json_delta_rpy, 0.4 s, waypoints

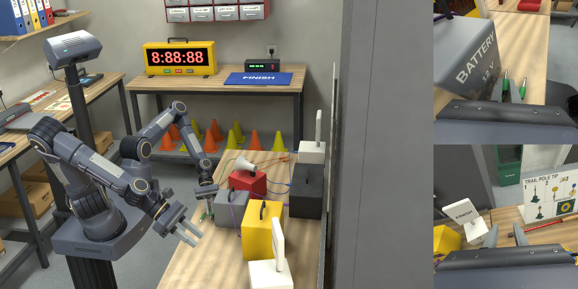R 505 -359 1151, 81 -14 -57, -17 -98 0, 32. L 374 198 835, 29 -74 -61, -95 -27 -12, 12. Base. Camera 873 -1304 1957, -25 86 -45, 97 24 -8

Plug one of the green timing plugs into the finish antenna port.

{"right": {"position": {"x": -0.1, "y": -0.3, "z": 0.0}}, "left": {"position": {"x": 0.0, "y": -5.0, "z": 53.3}, "rotation": {"roll": 0.1, "pitch": -0.1, "yaw": 0.0}, "grip": 0.00}, "base": {"forward": 0.0, "left": -0.1, "turn_left": 0.0}}
